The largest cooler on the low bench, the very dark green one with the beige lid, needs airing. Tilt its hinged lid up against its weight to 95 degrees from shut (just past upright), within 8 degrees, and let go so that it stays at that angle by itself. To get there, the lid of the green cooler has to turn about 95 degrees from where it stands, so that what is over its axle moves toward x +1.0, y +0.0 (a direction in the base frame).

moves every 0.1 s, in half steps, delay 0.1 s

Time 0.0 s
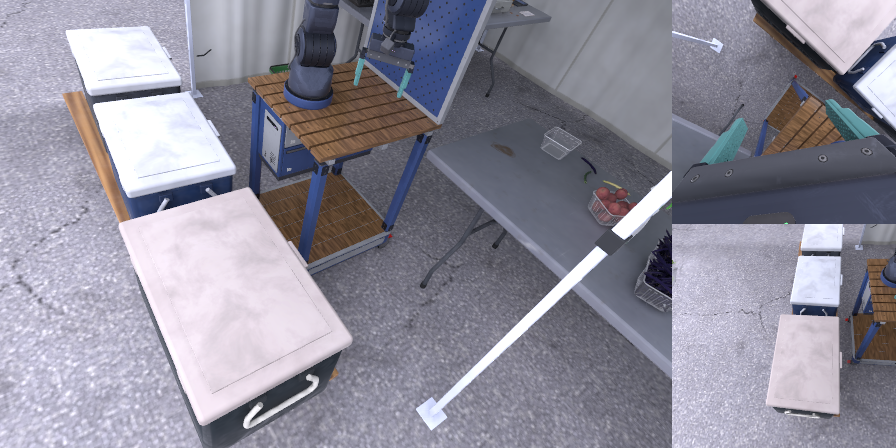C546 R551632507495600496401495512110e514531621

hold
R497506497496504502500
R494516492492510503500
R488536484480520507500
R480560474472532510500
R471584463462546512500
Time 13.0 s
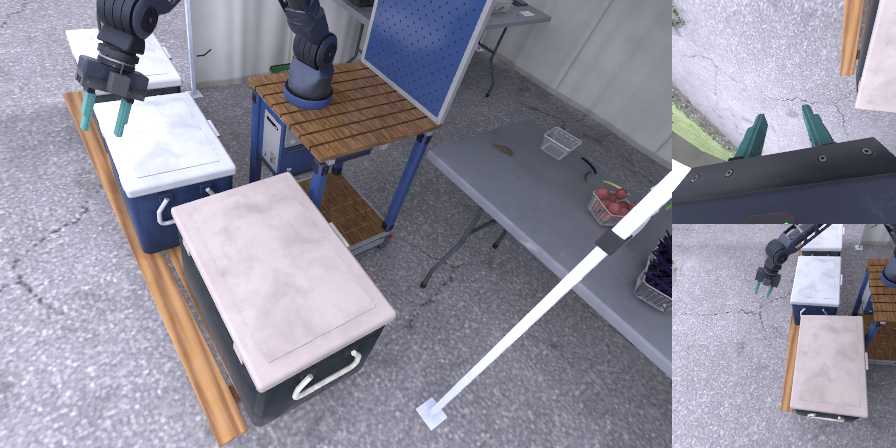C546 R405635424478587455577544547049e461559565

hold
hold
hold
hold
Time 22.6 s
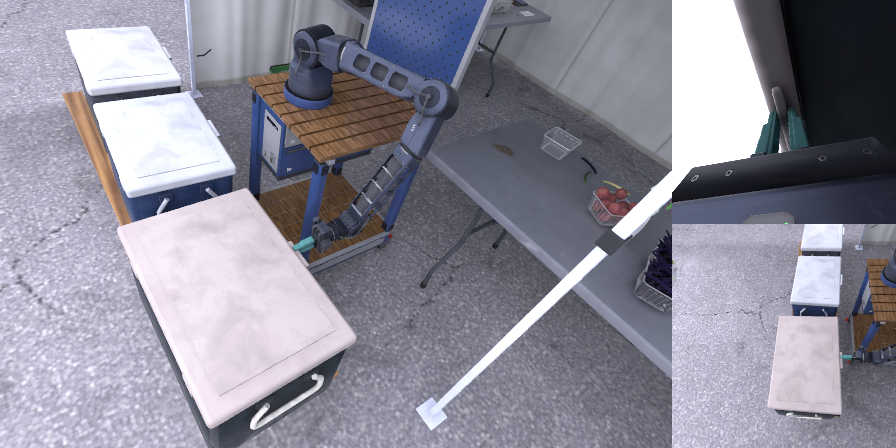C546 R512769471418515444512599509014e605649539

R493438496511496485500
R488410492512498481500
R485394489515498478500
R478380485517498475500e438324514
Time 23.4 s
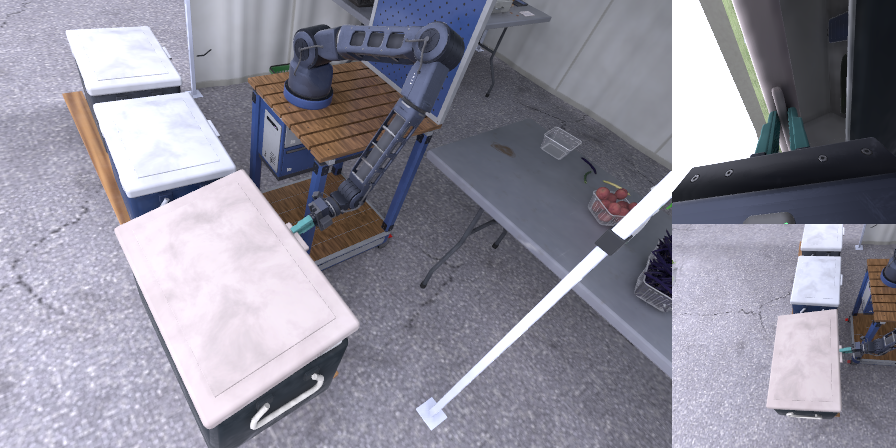C546 R507738468426541447533591524014e589604544

R449364464521500471500e374328539
R444368460521500471500e367342541
R439372457521500471500e360356543
R434374453520498472500
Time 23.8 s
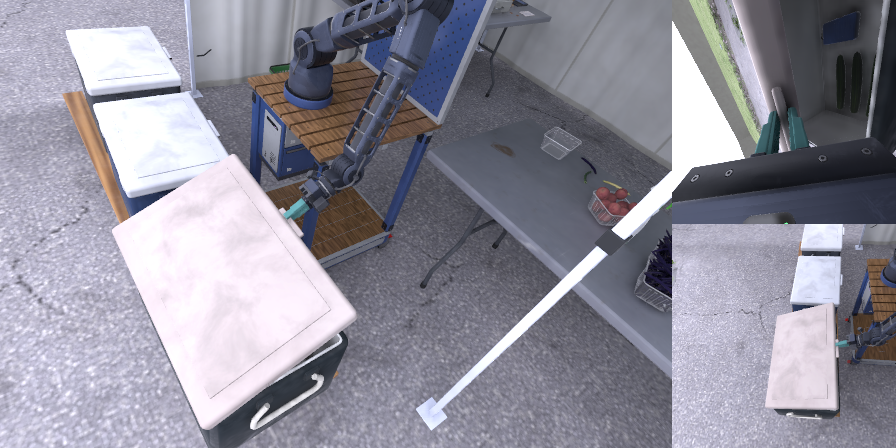C546 R500718463433557453547582533014e570579550

R430378449517498472500
R424382447516498474500
R420386443516498477500
R415390439515498478500
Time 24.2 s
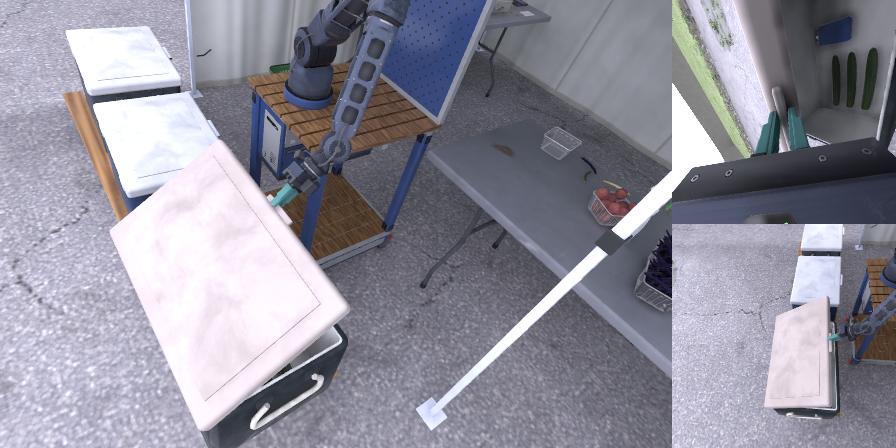C546 R490700455441570459557572541013e546562555

R409396436513498480500
R406402433513498480500
R404408431512498481500
R401414428510496480500
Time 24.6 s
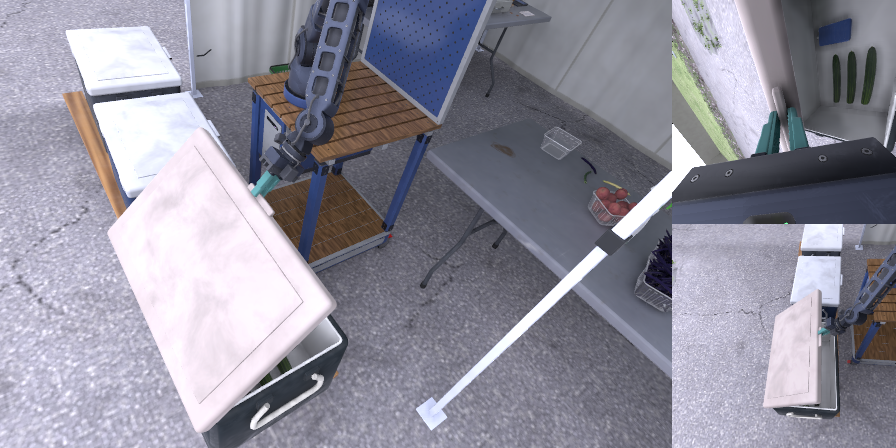C546 R477685446448578464563563545013e522554558

R396418427506494478500
R393426424503492476500
R392432423499488475500
R389438420493486472500
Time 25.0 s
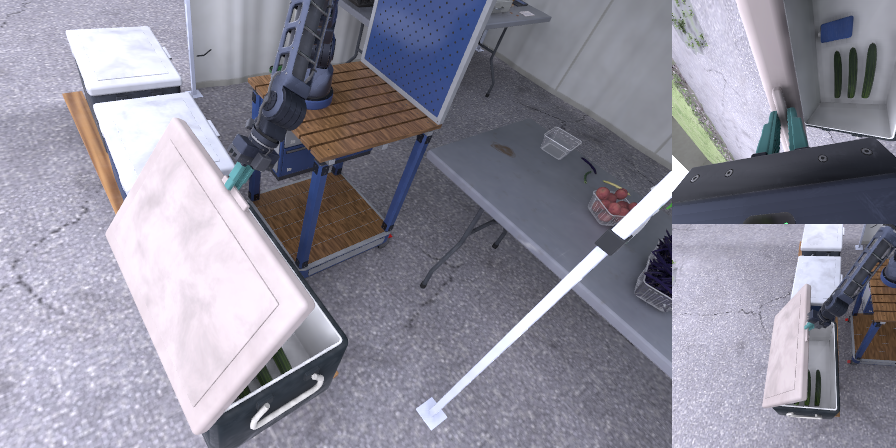C546 R462673435459585467569552549012e502554558

R385442416487486472500
R383448415485484472500
R382454413483484471500
R382462413482484470500
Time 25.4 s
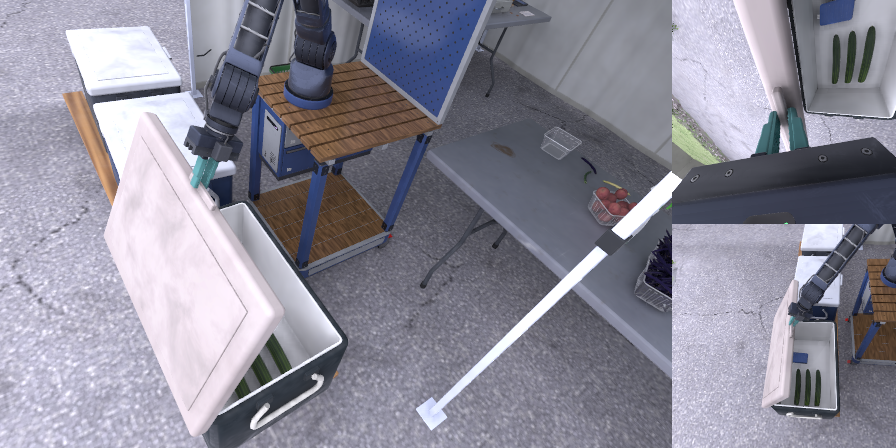C546 R445664423477589461574542553013e480558557

R380466412482486470500
R380474412482486467500
R379478410482488467500
R379486410482488467500
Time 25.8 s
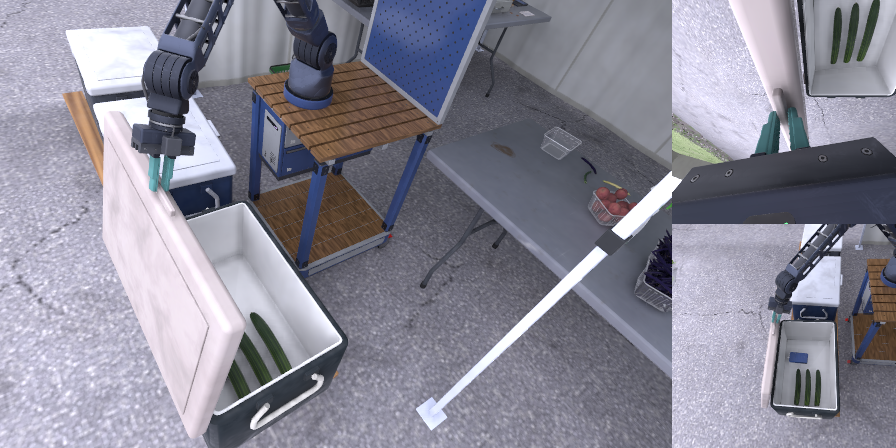C546 R428659411497589454577531555014e456570554

R380492412483490465500
R385500416484492467500
R393504421487494469500
R405508429492496473500
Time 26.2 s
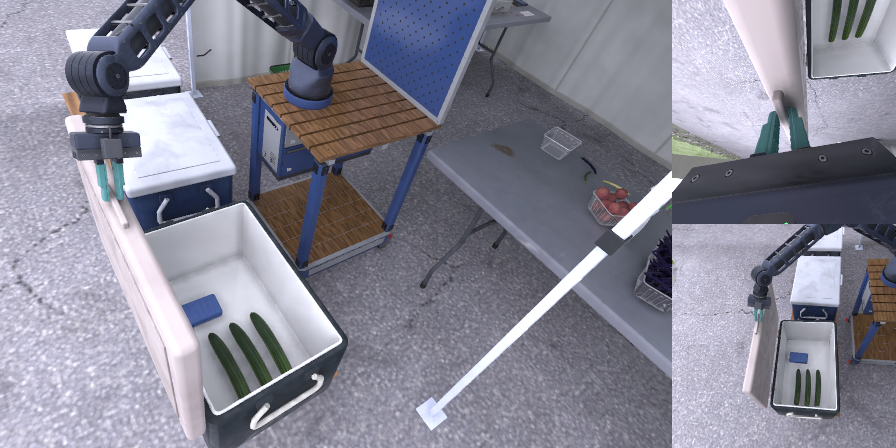C546 R410658398516585450580519557015e438591546

R421510438493498478500
R440510453495498485500
R460508466495498490500
R478504480
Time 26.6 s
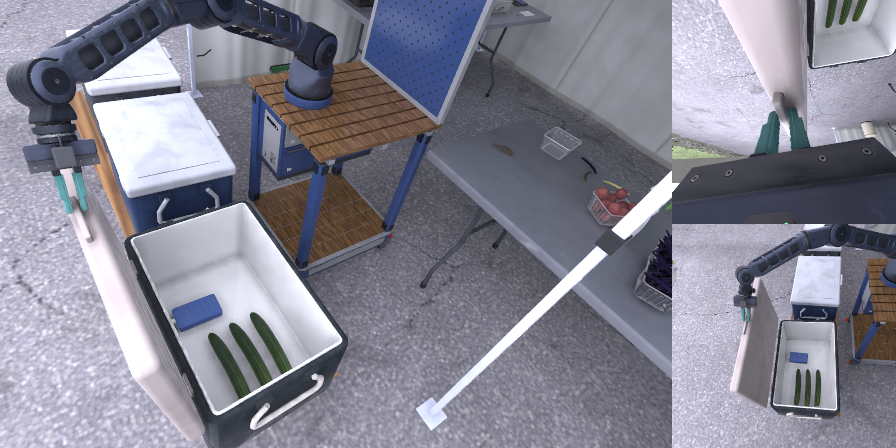C546 R399660391526583450581510558015e434612535

R488502486
hold
hold
hold
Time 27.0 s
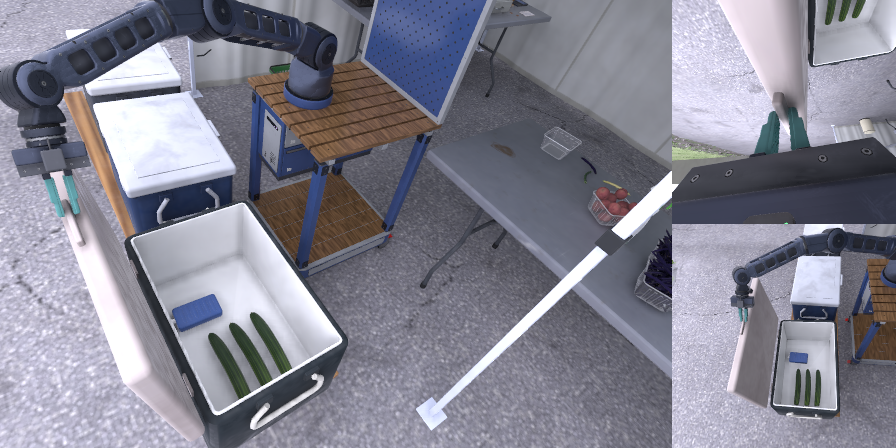C546 R398660390527582449581509558015e433615533

hold
R501500496497500503538
hold
hold
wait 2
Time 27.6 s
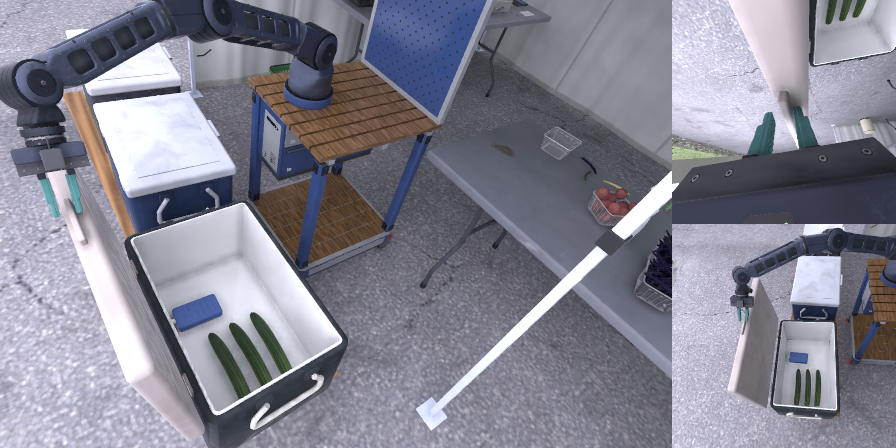C546 R397659389526582449581510558048e433615534

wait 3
R501502499
R500496500
R499482501
R496466504
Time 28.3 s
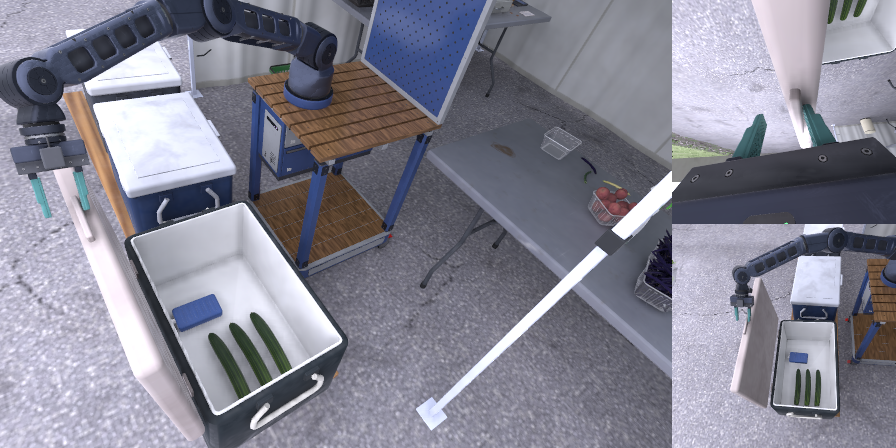C546 R397659389526582449581510558053e433615534

R496444513
R500430521500500503500
R512416541502502513500
R522408561504506522500
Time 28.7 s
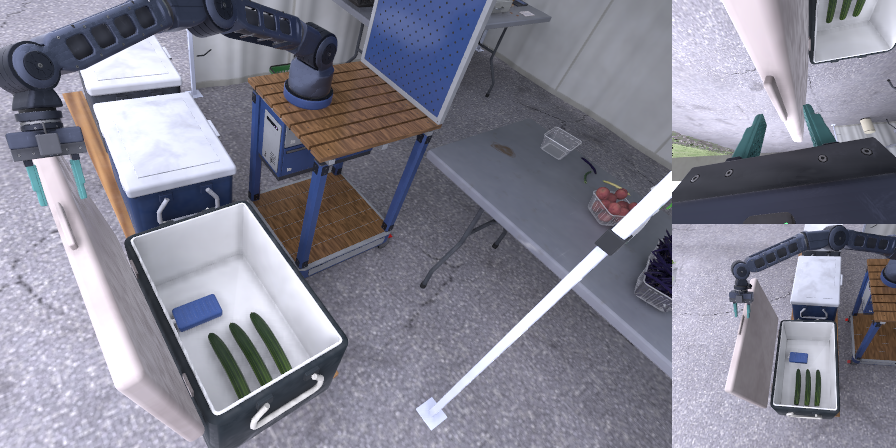C546 R397649392525582449581512558053e434609536

R536416588506510535500e532320610
R546432604507512542500e540314629
R555456615507510542500e557324628
R555474615506508538500
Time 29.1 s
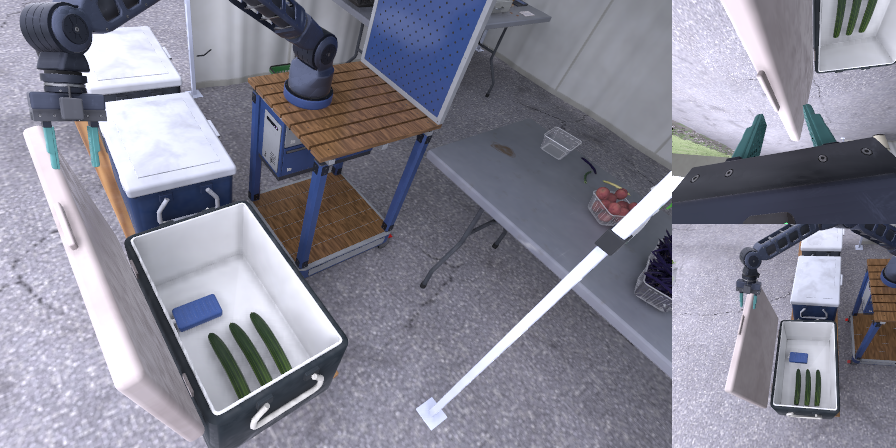C546 R403638406506587450580526554053e440581554

R547488600505506527500
R536498579504504517500
R522502550
hold
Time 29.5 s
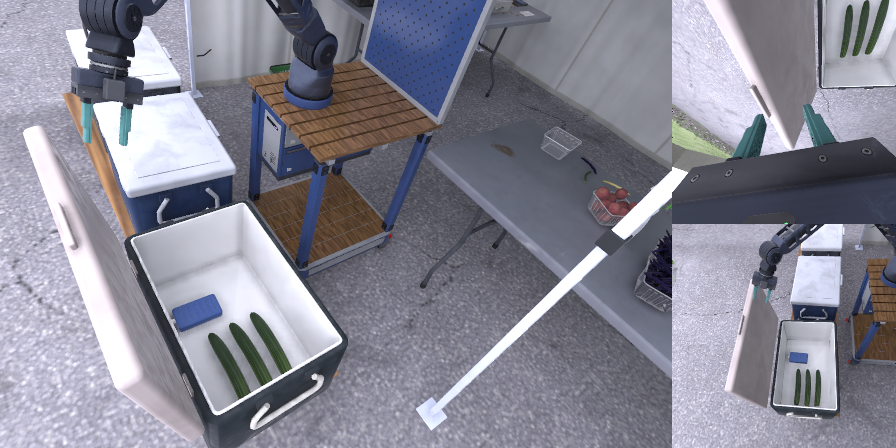C546 R410637420494587452578535552053e448565567

R503500511
hold
hold
hold
R507510507
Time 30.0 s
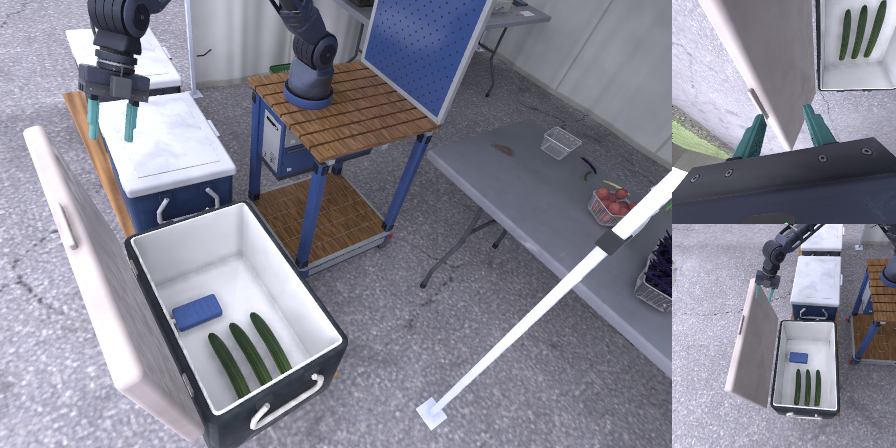C546 R410637421493588452578535552053e449564568

R516526512
R531552526501504499500
R544578538501508496505
R557606550501516493500
